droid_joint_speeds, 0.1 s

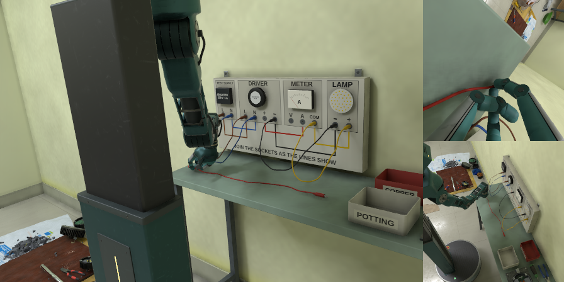R joints -33 28 64 5 -88 -48, 481 365 860, 12 71 -69, 11 68 72, 17, tips 0 29 106, 8 5 154, -10 6 154. Torso joints 745. Base. Camera -543 -621 1357, 73 63 -26, 63 -77 -9

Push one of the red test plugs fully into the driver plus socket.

[0.00, 0.00, -0.10, 0.00, 0.11, -0.01, 0.99, 0.000, 0.000, 0.000, 0.000, 0.000, 0.000, 0.000, 0.000, 0.000, 0.099, 0.000, 0.000, 0.00]
